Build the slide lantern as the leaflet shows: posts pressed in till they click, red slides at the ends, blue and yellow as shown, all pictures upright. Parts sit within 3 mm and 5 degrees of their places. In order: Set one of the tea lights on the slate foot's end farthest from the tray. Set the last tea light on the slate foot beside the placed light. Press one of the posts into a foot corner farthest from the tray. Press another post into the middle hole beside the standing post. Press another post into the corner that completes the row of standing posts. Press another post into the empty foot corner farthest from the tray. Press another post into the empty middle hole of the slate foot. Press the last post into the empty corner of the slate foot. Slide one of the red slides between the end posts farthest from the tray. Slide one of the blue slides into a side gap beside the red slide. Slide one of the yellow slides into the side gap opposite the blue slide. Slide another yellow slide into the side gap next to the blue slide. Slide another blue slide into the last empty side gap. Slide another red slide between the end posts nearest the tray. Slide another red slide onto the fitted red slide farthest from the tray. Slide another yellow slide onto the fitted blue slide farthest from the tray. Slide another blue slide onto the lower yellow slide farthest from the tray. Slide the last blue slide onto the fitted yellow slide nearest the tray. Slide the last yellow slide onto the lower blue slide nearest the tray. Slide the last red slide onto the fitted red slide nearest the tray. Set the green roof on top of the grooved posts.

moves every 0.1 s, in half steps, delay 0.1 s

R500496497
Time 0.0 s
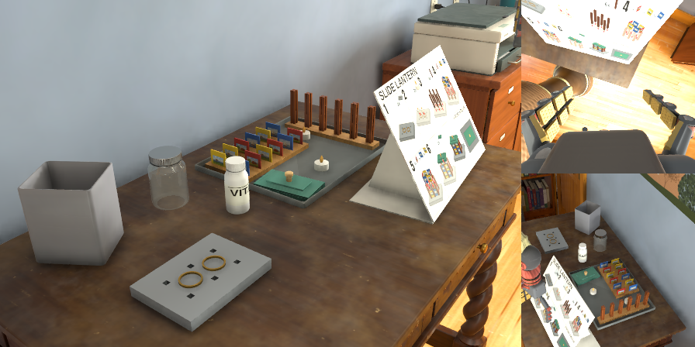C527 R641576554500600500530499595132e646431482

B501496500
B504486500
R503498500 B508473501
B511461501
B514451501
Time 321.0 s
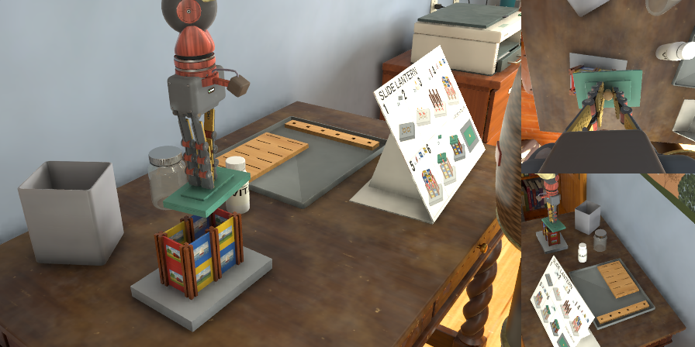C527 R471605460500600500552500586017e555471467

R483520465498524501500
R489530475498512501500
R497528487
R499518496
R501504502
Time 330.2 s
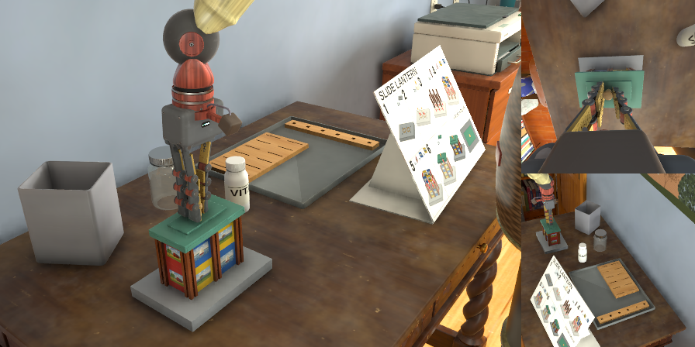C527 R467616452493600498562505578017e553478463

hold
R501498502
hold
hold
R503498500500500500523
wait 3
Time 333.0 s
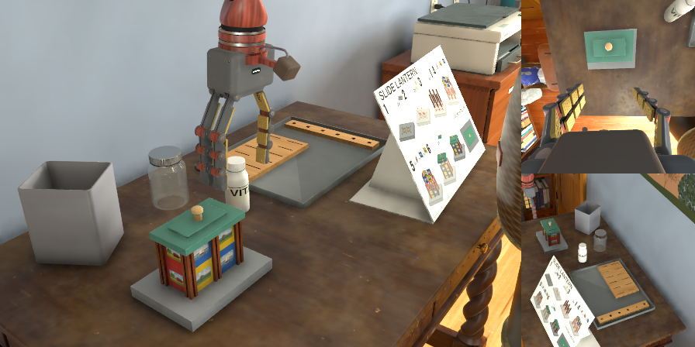C527 R488590435493600498562506578104e571452456

R504496499
hold
hold
hold
hold
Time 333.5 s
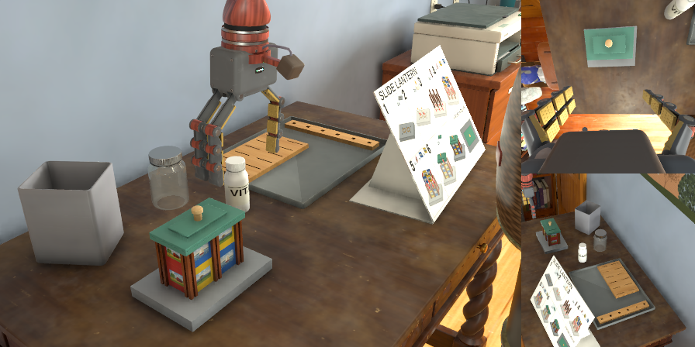C527 R489590435493600498562506578132e572452455

hold
hold
hold
hold
hold
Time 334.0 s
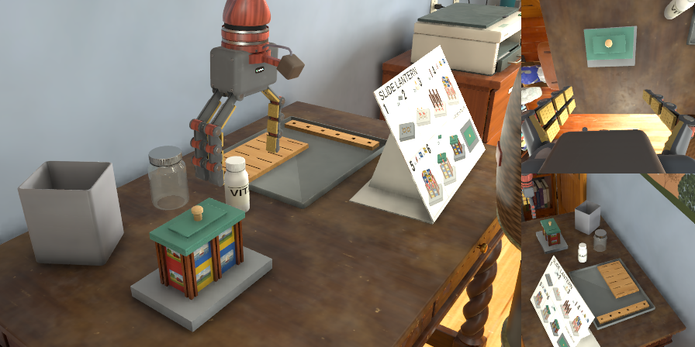C527 R489590435493600498562506578132e572452455

hold
hold
hold
hold
hold
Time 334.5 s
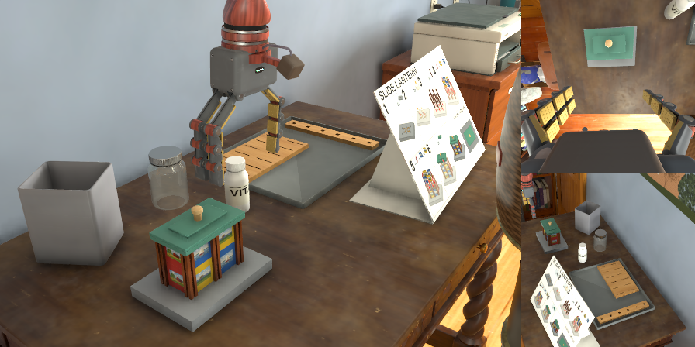C527 R489590435493600498562506578132e572452455

done
